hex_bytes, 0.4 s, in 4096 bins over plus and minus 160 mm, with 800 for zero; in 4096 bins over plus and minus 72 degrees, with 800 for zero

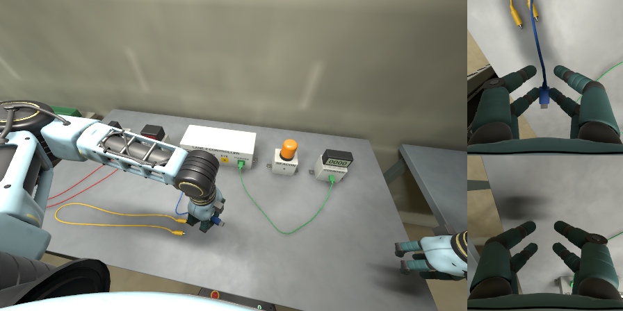R 427 496 73, 0 100 0, -98 0 20, 24, tips 19 -20 131, 19 20 131, -19 19 131, -19 -19 131. L -72 498 192, -3 100 3, 48 -1 88, 23, tips 19 19 131, 19 -20 131, -19 -14 130, -19 12 130. Base. Head 12 50. Camera 637, 0 77 64, 100 0 0

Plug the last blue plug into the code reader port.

8048097FB800800800C92800800800800800800800800800800800800CE1ABA73181481D401CC7800800800800800800800800800800800800800800800800800
